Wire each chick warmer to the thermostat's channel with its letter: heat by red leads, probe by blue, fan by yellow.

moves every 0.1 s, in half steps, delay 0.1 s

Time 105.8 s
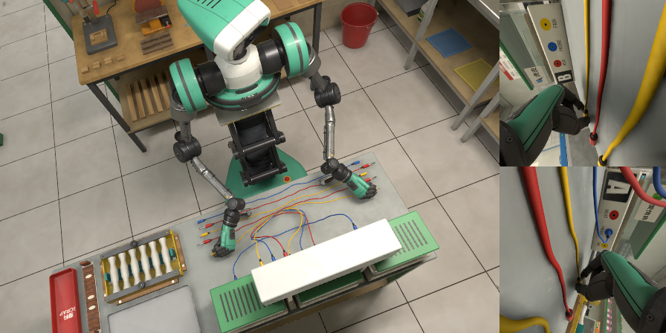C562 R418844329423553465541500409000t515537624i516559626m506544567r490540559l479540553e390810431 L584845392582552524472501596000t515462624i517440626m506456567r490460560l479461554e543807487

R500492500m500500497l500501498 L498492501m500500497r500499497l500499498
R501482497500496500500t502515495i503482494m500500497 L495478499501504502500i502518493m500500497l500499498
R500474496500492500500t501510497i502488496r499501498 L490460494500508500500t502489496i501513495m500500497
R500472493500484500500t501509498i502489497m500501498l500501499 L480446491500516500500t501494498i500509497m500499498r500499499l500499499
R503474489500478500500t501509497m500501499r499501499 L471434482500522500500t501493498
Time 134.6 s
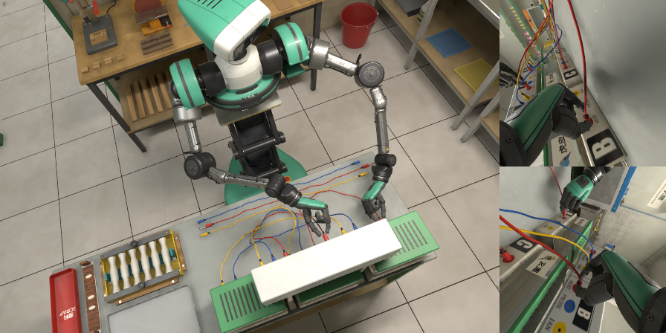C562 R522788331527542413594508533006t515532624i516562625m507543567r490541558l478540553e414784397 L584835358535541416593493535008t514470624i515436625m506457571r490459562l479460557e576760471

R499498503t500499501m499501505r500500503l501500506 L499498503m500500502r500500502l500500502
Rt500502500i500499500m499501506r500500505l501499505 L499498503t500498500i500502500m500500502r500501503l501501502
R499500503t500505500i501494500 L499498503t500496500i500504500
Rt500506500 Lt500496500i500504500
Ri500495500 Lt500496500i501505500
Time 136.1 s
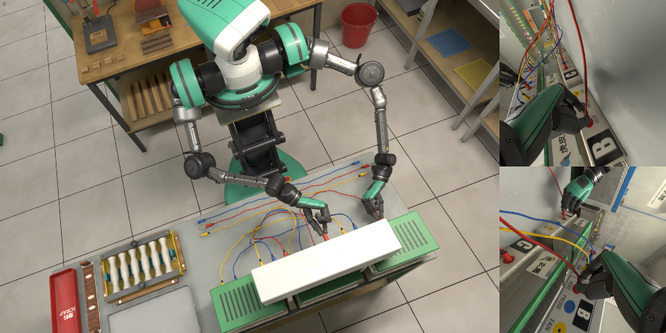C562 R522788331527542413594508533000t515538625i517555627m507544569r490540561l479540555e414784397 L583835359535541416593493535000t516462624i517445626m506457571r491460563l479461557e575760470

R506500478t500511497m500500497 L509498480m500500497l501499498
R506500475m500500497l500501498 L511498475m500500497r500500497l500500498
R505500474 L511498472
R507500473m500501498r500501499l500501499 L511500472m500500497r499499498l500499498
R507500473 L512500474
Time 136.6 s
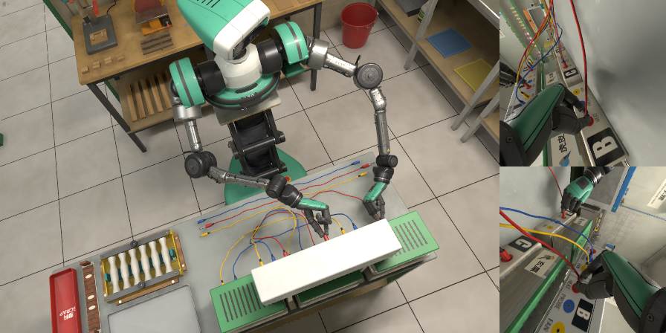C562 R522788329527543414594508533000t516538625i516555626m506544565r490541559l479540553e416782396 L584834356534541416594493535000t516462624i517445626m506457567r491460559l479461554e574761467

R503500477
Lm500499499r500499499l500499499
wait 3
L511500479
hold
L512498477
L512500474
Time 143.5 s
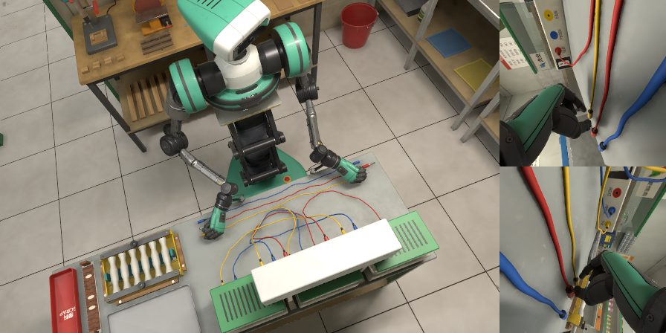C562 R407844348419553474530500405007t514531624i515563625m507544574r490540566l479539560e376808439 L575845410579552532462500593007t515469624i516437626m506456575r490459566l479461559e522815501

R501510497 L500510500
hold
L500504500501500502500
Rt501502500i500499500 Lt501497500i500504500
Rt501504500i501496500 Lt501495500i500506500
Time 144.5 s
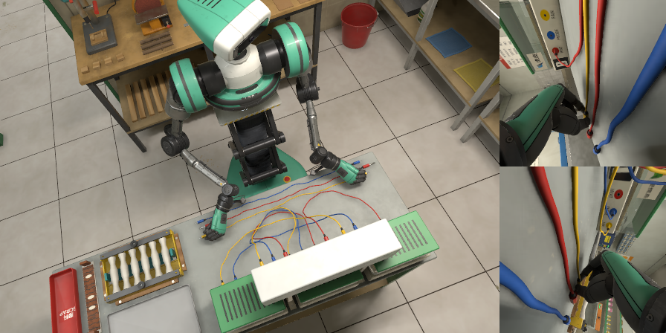C562 R408844348419553474530499405001t515535624i515560626m507544574r490540566l479539560e377808438 L575845410579553532462501593001t514464625i515441627m506456575r490459566l479461559e522815501

Rt501503499i501495498 Lt502490496i503514495m500500497r500500497l500500497
Rt501508497i502491496m500500497r500500498l500500498 Lt502486495i503516494
Rt502513495i503486494r500500497l501500497 Lm500500497r500500497l501500497
Rt501512496m500500497 Li503517494m500500497r500500497l501499498
Rt501510497m500500497r500500497l501501497 Lm500500497l501499498
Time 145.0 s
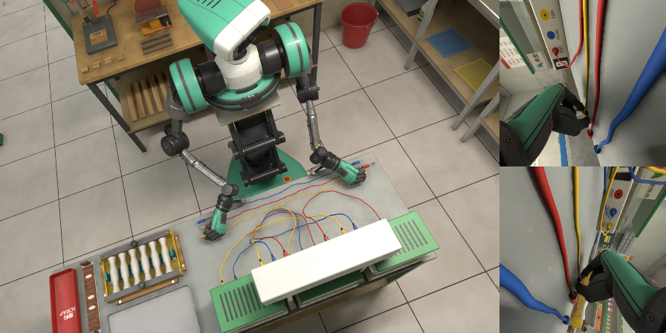C562 R408844347419553474530499405000t515538624i516559626m507544571r490540563l479539557e377808438 L575845410579553532462501593000t515463624i516442627m506456570r490460562l479460556e522815501

Rm500500497r500500497 Lm500500497r500500497l500500498
Rm500500497l500500498 Lm500500497r500500497l500500498
Rm500500497r500500497l500500498
Rt501512496i503483494m500500497l500500498 L498504501t502485495i504519493m500500497r500499497l500499498
R499502503t501514495i503482493m500500497r500500497l500501498 L498498501t502484495i504521492m500500497l500499498
R499494503502500499500i503481493m500500497r500501497l500501498 L498494501t502484494
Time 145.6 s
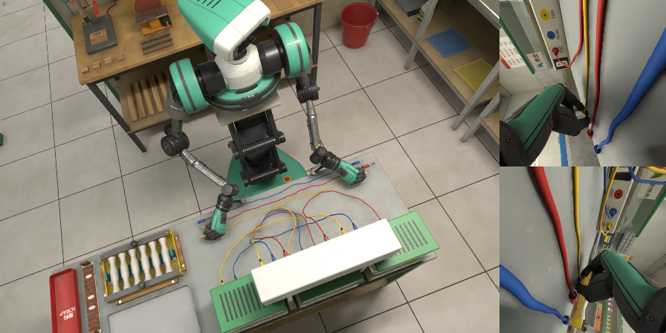C562 R408844347419553474530499405000t515538624i516559626m507544567r490540559l479540553e377808438 L575845410579552532462501592000t515463624i518442627m506456566r491459558l479459553e522815501

R504476500502496499500m500500497 L497486499501504502500m500499498r499499499l500499499
R513456495500492500500t501512496i503484494l500501499 L497474495501508502500t505484494i499520491m500499498
R526438489500484500500t501507498i502490497m500501498r499501499l500501499 L499460487500516500500t506486496i497517493r499499499
R538424486502478499500t500506498i501491497 L499454479500524500500t507492498i495512495r500499499
R550414482502470499500m500501500r499502499 L497454472501530502500t508494499i495510496
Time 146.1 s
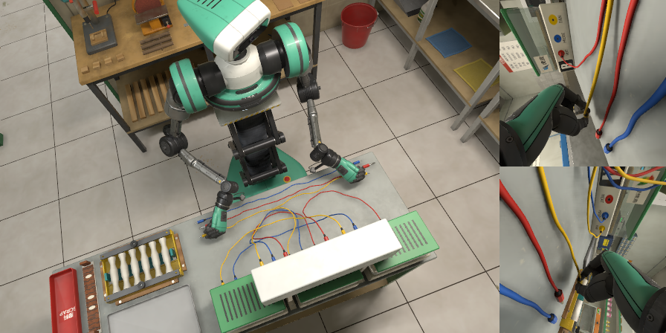C562 R412834346422553467539500408000t515536624i516558626m507545563r490541557l478542551e375807436 L575838407581553525470501595000t511463624i520444626m506455563r490458556l478458551e525814503

R556410481502466499500 L495458468503532501500t508491498i500509497r500499500
R559408479502464499500t501508497r500501500e495480461 L490462464500534500500t504489496m500500501
R561408478502464499500t501510497i502489497e499480456 L487466459500538500500t501486495i502510496
R559408479500464500500t501512496i502488496e503480454 L482472455500538500500t499489496i501509497
R559408479502464499500t501513496i502486495 L480478454500538500500i501510497
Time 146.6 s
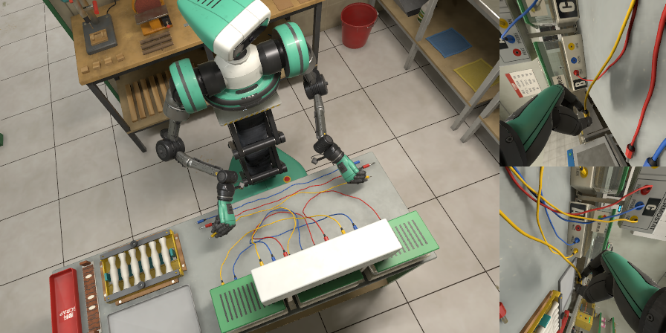C562 R428811340436554446565501424001t515536624i516558626m507545563r490543556l478542551e374802426 L573828396585553499501499600000t519464624i516442626m506455563r490457556l478458551e535811504

R558408477502462499500t502515495i503484494 L479482452500536500500t499489497i502513496m500500499
R558410477501462497500t502517494i503483493 L477484451498536501500t499488496i503515495
R561414482501464497500 L477486451498538501500t499486495i503517494
R565422487502464499500 L479486452500538500500t499484494i503518493
R573440498502464499500m500500499 L480490451501538502500t500482493i503519492
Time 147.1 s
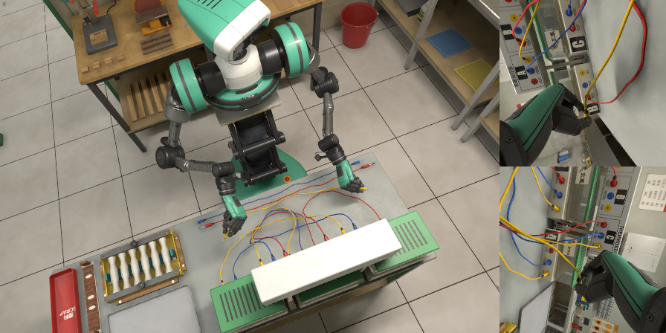C562 R445787334458556429586502450000t515536624i516557625m507545563r490543556l478542551e380796412 L566824382580553471534499594000t517464624i516443626m506455563r490457556l478458551e546805501

R582458509501464497500 L480494451501538502500
R592476522501464497500 L483500452500538500500
R600490531502462499500 L486504453500538500500t500483494
R601498533502462499500 L488510453501538502500
R598500528502464499500 L490514452499538503500
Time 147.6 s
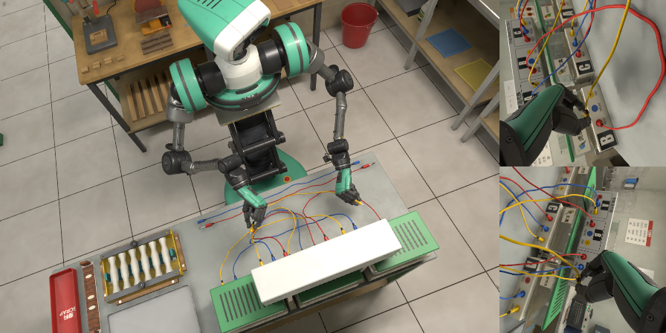C562 R472780338486557419599502485000t515536624i516557625m507545562r490543556l478542551e390793406 L561824367563554444567499575000t517464624i518443626m506455563r490457556l478458551e559796493

R595502511501464497500 L491518454499538503500
R585506491501464497500 L492518456501538502500
R565508475502470499500 L497514464500532500500
R543506467502476499500 L502512473500524500500e529442459
R535506465501478497500 L503512477501520502500e521450462
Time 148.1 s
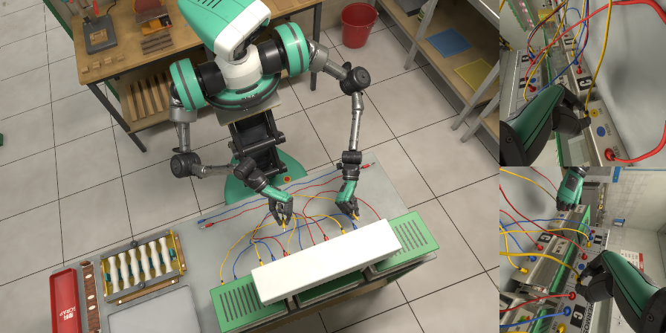C562 R492781336508558419599501511000t515536624i516557625m507545562r490543556l478542551e399789401 L558827356545554429585499553000t516464624i518443626m506455563r490457556l478458551e570780482

R531506463499478498500 L508508479503518501500e513462464
R528508460500478500500 L512508481502518499500t500484494i501517493e500490472
R525506457502480499500 L508508479500520500500t500486496i501514495r500500499l500500499e485518479
R519506465502484499500 L503506482500518500500t499492497i500509497
R510506478500488500500t502515495i503486495r500500499 L503504489500512500500t500491497
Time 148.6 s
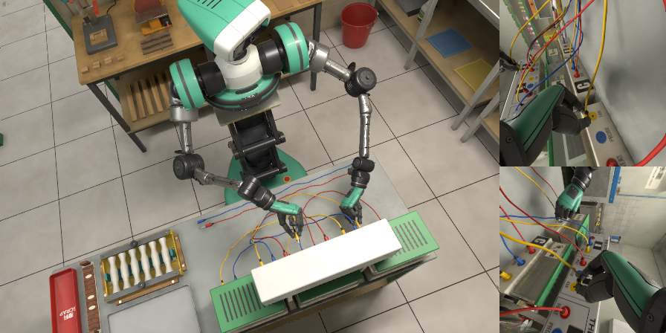C562 R501783326524559423595500530000t515536624i516557625m507545562r490543556l478542551e404784396 L560830350532554422593499538000t516464624i516443626m506455563r490457556l478458551e569779475

R503502489t501510497i501491497 L501500495500506500500m500500501r500500501l500500501
R501500497499498498500t501507498i501493498
Rm500500501
Rr500500501
hold
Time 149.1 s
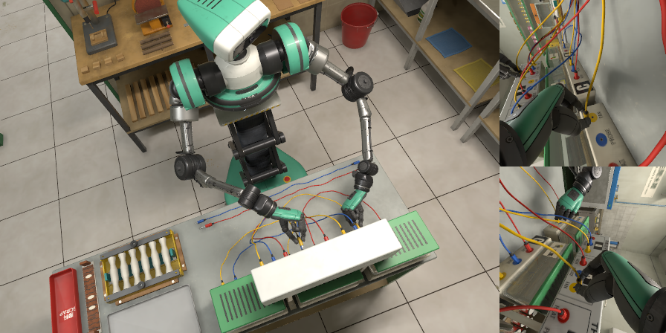C562 R502784324527558424594500534001t515536624i516558626m507545563r490543556l478542551e404783396 L560830349529555421594499534001t516464624i516443626m507455563r490457557l478458551e568780474

hold
R501510497500502500500 L495516499495508499500
R504522495 L491530496492514498500
R505518497500502500500 L493524497495510499500t500490497i502510497l501500500
L498506497
R501500502
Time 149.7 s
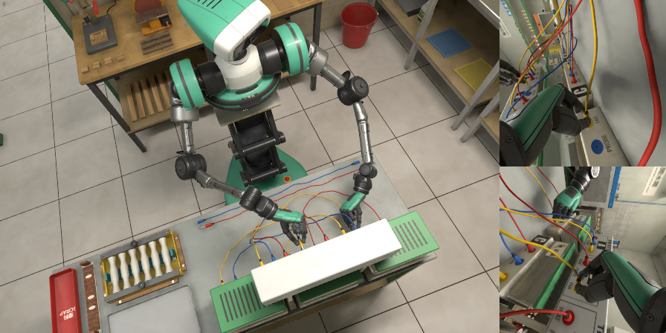C562 R502787323526558423595500532001t515536624i516558626m507545563r490543557l478542551e405784396 L559834348524551417596500527001t516464624i516443626m507455563r490457557l478458551e564785473

hold
hold
hold
hold
hold
R499502498 L500502500499498498500
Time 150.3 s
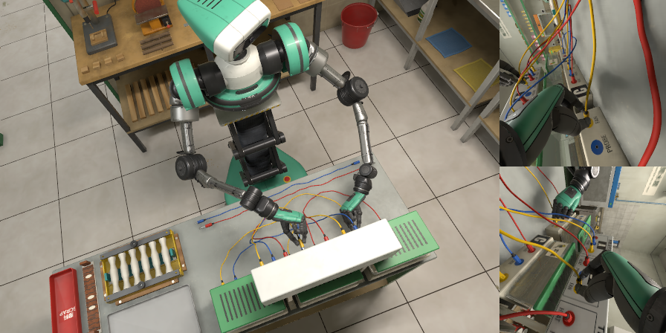C562 R502787323526558423595500532001t515536624i516558626m507545563r490543557l478542551e405784396 L559834348524551417596500527001t515464624i516442626m507455563r490457557l478458551e564785473

R500504496 L501502497
R502504492 L501502495
R504500491 L504500491498498501500
R502500492 L504500491
R502500492 L502500492500500500500
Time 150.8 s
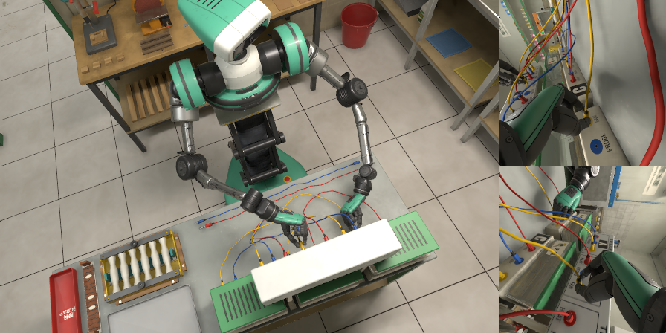C562 R503788321526559423595500532001t515536624i516558626m507545563r490543557l478542551e406784396 L559835347525550417596500529001t515464624i516442626m507455563r490457557l478458551e563786471

R502498492 L502498492
R501498495 L503498493
R501498497 L502500496
R501500497 Lt499490497
Lt500488497i502513496
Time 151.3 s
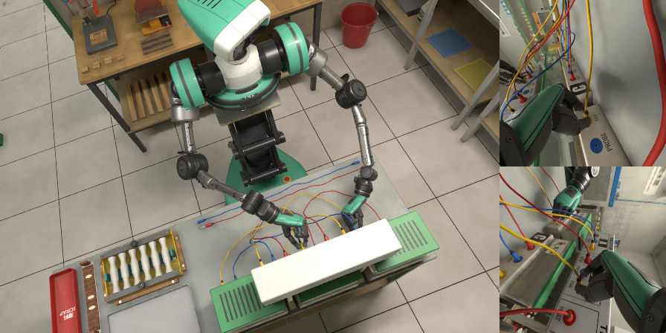C562 R503787320527558423595500532001t515536624i516558626m507545563r490543557l478542551e407783396 L560835345525550417596500529000t515464624i516442626m507455563r490457557l478458551e563786470

Lt500487496i502514495
Rt501508498i502491497 Lt500485495i502516494m500500499r500500499
Rt501510497i502489496 Lt500483494i502518493
Rr500501499 Lt501479492i503522491
Rt501513496i501488496 Lt502472488i505528487
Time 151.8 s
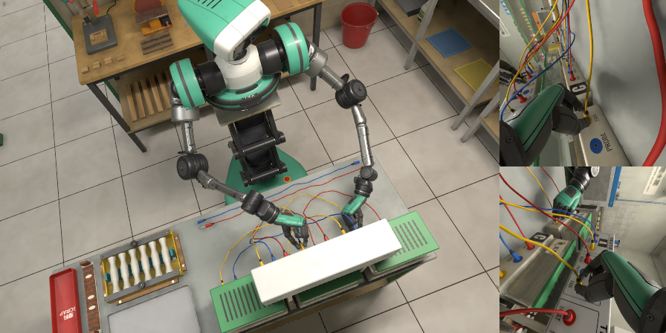C562 R503787320527558423595500532001t516536624i517557626m507545563r490543556l478542551e407783396 L560835345525550417596500529000t515464624i517443626m507455563r490457556l478458551e563786470

R501500497 L502500496t502471487i505529486
R503500493t501515495i502487495 L500500493t503471487
R504500488t501517494i503483493 L503498489
R503502486t502519493i504480492 L505498485
R505502485t502522491i504478490 L506500483t504472487
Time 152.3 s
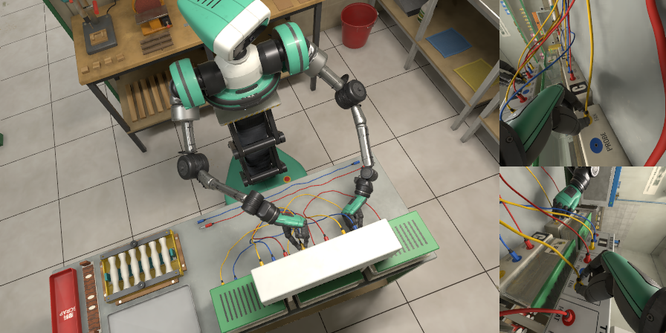C562 R504787319527558423595500533000t516536624i517557626m507545563r490543556l478542551e408782395 L560835345525550417596500528000t514463624i516444626m507455562r490457556l478458551e562786469

R503502489t502525490i503476489
R502502492t502527488i501473487
hold
Rm499500499
Rt503526488
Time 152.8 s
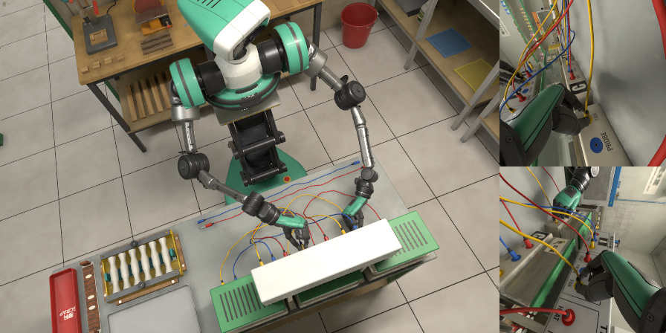C562 R504787319527558423595500533000t516537624i517557626m507545563r490543556l478542551e408782395 L560835344525551417596500528000t515463624i516443626m507455562r490457556l478458551e561786468

hold
hold
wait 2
R500502496t501513495i501485494 L502500496t502486495i503516494
R499502498t499500500i500499500 L500500500t500499500i500501500
R498504501496500500500t500499500i500501500 L499502503499498498500t500501500i500499500
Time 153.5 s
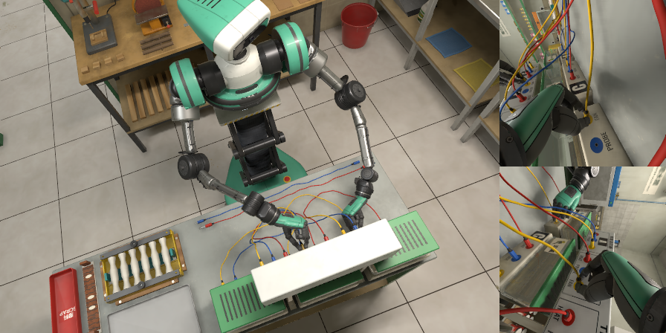C562 R504787319527558423595500533000t516536624i516558626m506545562r490543556l478542551e408782395 L560835344525550417596500529000t515464624i517443626m507455562r490457556l478458551e562786469

R496504505491500501500t500499500i501502500 L497502507497498495500t500501500i499499500
R494506510484500500500t500499500i500502500 L496504512493496492500t500501499i499499499
R494506517478500502500t500498500i500502500 L491506517491494489500t500502499i499498499
R493504520477500500500t501497500i500503500 L491504520491494489500t501505500i500495499m500501504r500500503l500502502
R494504517478500499500i500502500 L491502520492494491500i500496499r500501504l500501503
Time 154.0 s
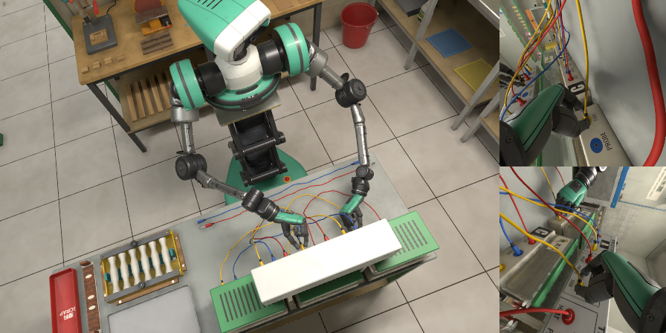C562 R503788322526546415595505532005t516533624i517562626m506545562r490543556l478542551e403787398 L559836347532544416594494533005t514467624i515439626m507455563r490457557l478459552e563787474

R497504511486500499500t500499500m500499505r500498503l500498504 L496502512494496494500t501502501i500498500m500501508r500502507l501502506
Rt499499500i499500499m500499504r500499503l500499503 Lm500500505
Rm500499507r500498506l501498506 Lt500499500r500499503l500500503
Rm500500503r500499503 Lm500500502r500500502l500500502
Ri499500500m500498505l500500503 Li500501500m500500502r500500502l500500502
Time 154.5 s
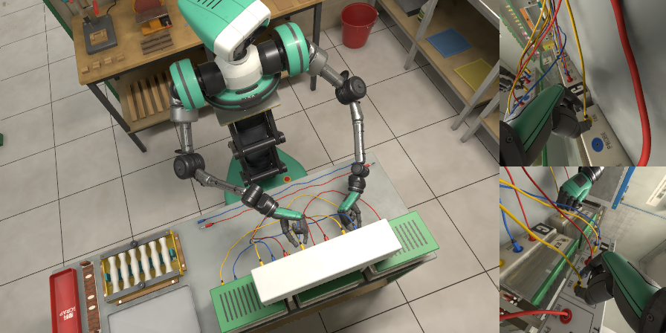C562 R502789323526541413595507532007t515532624i516563625m506544569r490541561l479539556e402788400 L559836349534541415594493534007t515469624i516437626m507456571r490458563l478460558e563788476

R499498503m500499504r500500502l500500502
Rt500502500i500498500m500500505r500499505l500500503 L500498500t500497500i500504500m499500503r500501502
R499500503t500504500i500495500r500499504 Lt500495500i501506500
Li501506500m500500502
Rt499504500i500495500 Lt500495500i501506500
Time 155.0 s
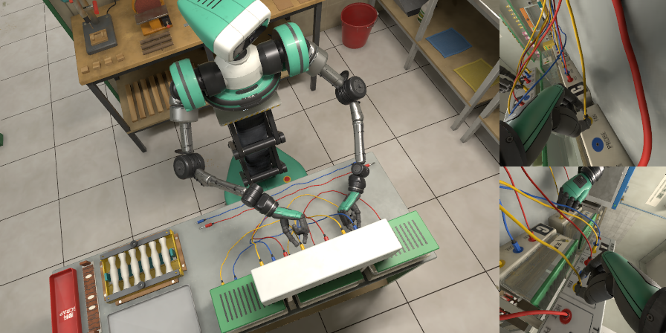C562 R502788323526541413595507532001t515535624i516559625m506543574r490540566l478539560e401789400 L559836349534541415594493534000t515465624i516443626m506456574r490460566l479460559e563788476

Rt500503500i501495500 Lt499496500i500506500
Rt500503500i501495500 Lt500496500i500501499
Rt500504500 Lt500497499i500505498
Rt500502499i500497499 Lt501493497i501509496m500500497r500500497l500500498
Rt501506498i501493497m500500498r500500498l501500498
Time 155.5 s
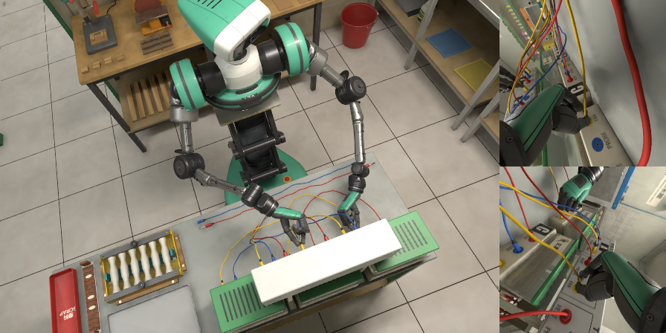C562 R502788323526541413595507532000t515537625i516556626m506544574r490540566l478539560e401789400 L559836349534541415594493534000t515463624i516445626m506456574r490460566l479460559e563788476

Rt501508497i501491497m500500497r500500497 Lm500500497r500500497l501500497
Rt501508498m500500497l501500497 Lt501493498m500500497r500500497
R501498495m500500497r500500497 L502498496m500500497r500500497l501499498
R502496492m500500497r500500497l500500497 L505496492m500500497r500500497l500500498
R503496486m500500497r500500497 L506496490
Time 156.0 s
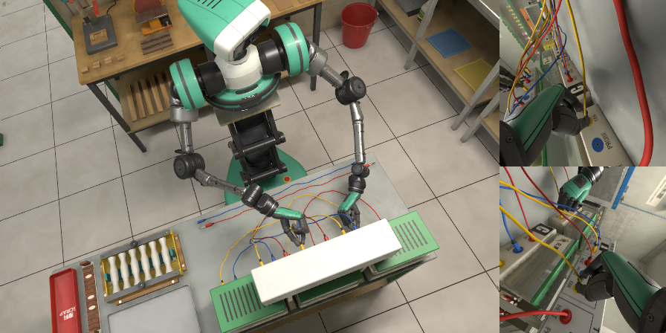C562 R503788323527541413594507532000t515537624i516554626m506544570r490540562l479539556e402788399 L559836348534541415594493534000t515463624i516446625m507456569r491460561l479460555e563788476

R504498484m500500497r500500497l500500498 L508498486i501508498m500500497r500499498l500500498
R504498479m500500497r500501498l500501498 L509498480
R505500476 L512498477e497494483
R505502474m500501497r499501499l500501498 L513498476m500499498r499499498l500499499e496494481
R505504469 L517498474
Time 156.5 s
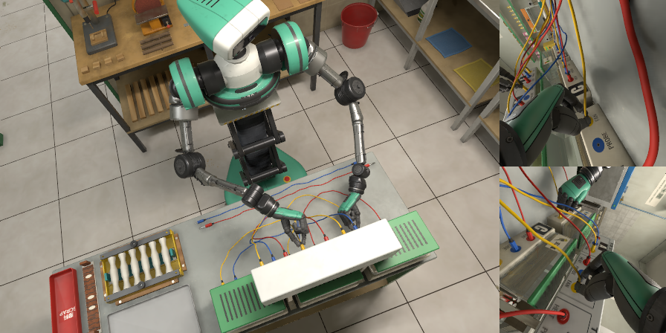C562 R503787322527541413594507532000t517537625i516554625m506544566r490541559l479540553e403787399 L559835347534541415594493534000t516464624i516446626m507456566r490459559l479460553e563787473

Rr500501499l500501499
L514498480
hold
hold
hold
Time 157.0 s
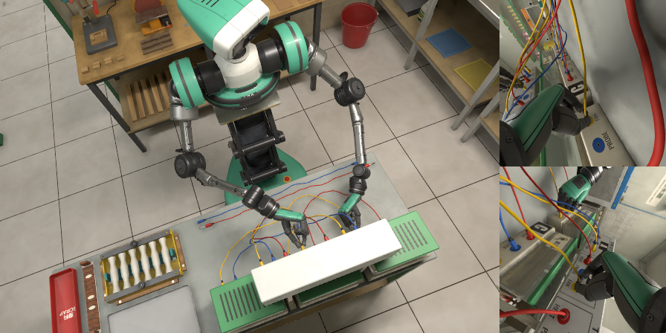C562 R503787321527541413594507532000t517537625i516554625m506545564r490542558l478541552e404786398 L559835347533541415594493534000t517464624i516446626m507455564r490459558l478459553e562788473

hold
R497502488m500499501 L511498491m500501501r500499501
R495502499m500499502r499500501l501499502 L507498500m500501502r500500502l501501501
R496502500m500499503r500500502 L505500504m500501503l501501502
R497500502t499509497i501491497 L503498505t500492498i502509497
Rt500505498i501495498m500500502r500500502l500500502 Lt500495499i501505498m500500502r500500502l500500502
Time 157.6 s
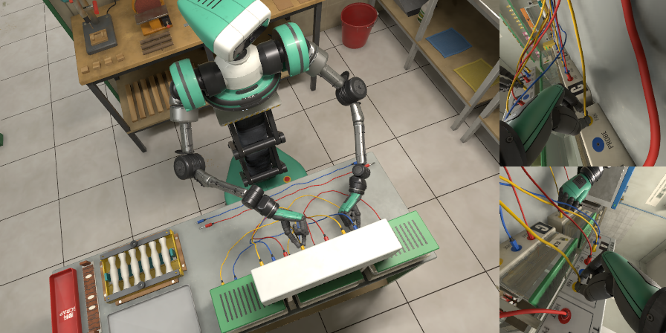C562 R503788322527541413594507532000t516538624i516555626m506544567r490541560l479540554e402787399 L559835347534541415594493534000t516463624i516445626m507456567r490459560l479460554e564787475

R496498500t500498499i500502499m500500502r500498503l500500503 Lt500502500i500498499m500500505r500501504l501501502
Rt499494500i499507499m500500502r500497504l500500503 L501498502t499506500i499493499m500500506r500501505l501502503
R498500501t499493501i499507500m500500502r500498503 Lt499507500i499493499m500500505r500501505l500502503
Ri499506500m500500502r500500502l500500502 Li499493500r500500502l500500502
Ri500503500m500500502 Li499497500r500500502
